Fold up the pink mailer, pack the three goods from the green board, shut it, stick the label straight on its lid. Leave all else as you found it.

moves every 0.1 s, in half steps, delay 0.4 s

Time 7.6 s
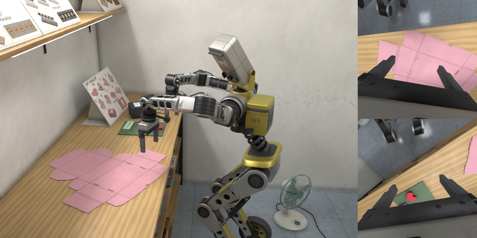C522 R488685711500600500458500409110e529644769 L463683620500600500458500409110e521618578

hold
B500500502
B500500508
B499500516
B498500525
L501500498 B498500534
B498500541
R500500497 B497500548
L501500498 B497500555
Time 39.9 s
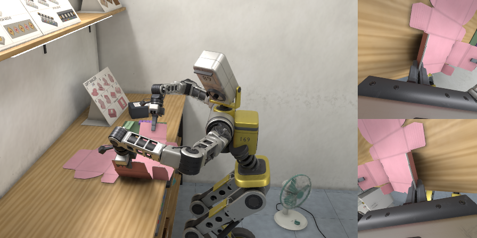C522 R464688677489586451517551585002e510655762 L445688584510586549517450585002e506653531

hold
hold
hold
hold
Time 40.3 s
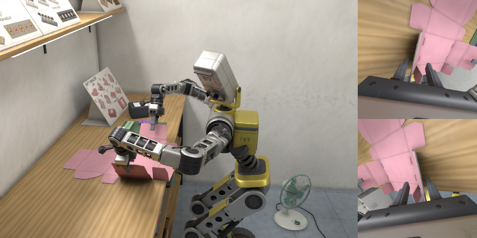C522 R464688677489586451517550585050e510655762 L445688584510586549517450585050e506653531

R475500506 L476500505
R425500516 L426500514e439466541
R385502523501500498500 L383502525497500500500
R371506525504500498500 L370502529494500501500
R385520516521500496500 L389520534479500504500
R417552497554500488500 L427552537446500512500
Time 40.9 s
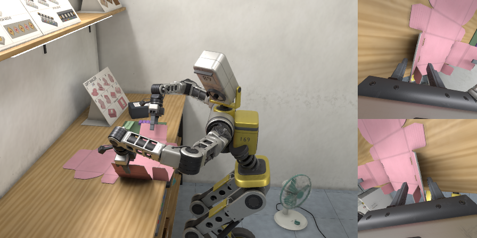C522 R462688677489586451517550585050e509655762 L443688584510586549517450585050e504652532

R452576484568500486500 L461578531432500516500
R479590484552500491500 L486592519450500513500
R495590494528500496500e483516457 L497592508475500506500
R500574500 L500572503490500503500
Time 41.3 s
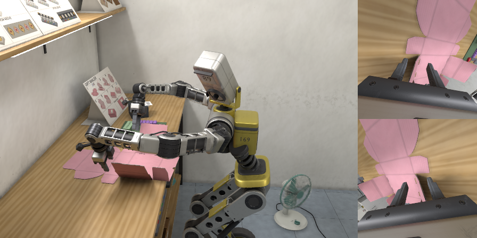C522 R438690682492589456518545587050e498655749 L419690590510589544518455588050e484645549

R501544498 L502544501e496508502
R500520500
L502504501
hold
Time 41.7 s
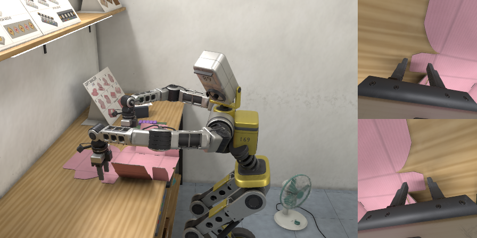C522 R431709679499600491520509598050e488655729 L414710595503600509520491597050e477646558

R500504500500500500500
R498504499 L500504503
R493502492 L498502509
R491500486 L500500517
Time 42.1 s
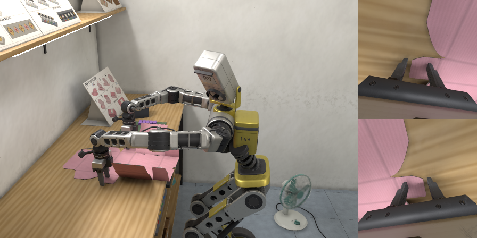C522 R431713679498600491520509598050e488656729 L414713595501600508520492598050e477646558

R492500481 L502502521
R496500485 L502502517
R499500492 L502500511
R499496494 L501496508
R499490494 L501490508503500500500
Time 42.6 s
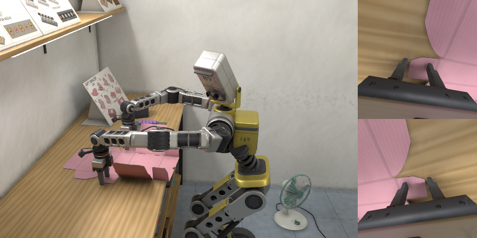C522 R430713677499600492520508598050e487656727 L414713597502600508520492598051e476646560

R499478492 L501478508
R498468489 L503468510
R499462484 L504462515
R497462480 L504462521
